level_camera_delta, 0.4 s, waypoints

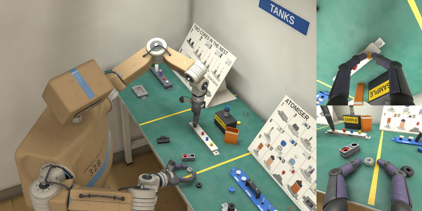R 125 1217 1083, 75 31 58, 61 0 -79, 38, tips 0 -28 145, 0 27 147. L 175 1190 1358, 0 100 0, 28 0 96, 11, tips 0 14 146, 0 -13 147. Base. Camera 1227, 0 62 78, 100 1 0

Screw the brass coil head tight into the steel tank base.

R500500500500500500491t500503500i500494499 L500500500500500500489t500486494i500520490 B500500500
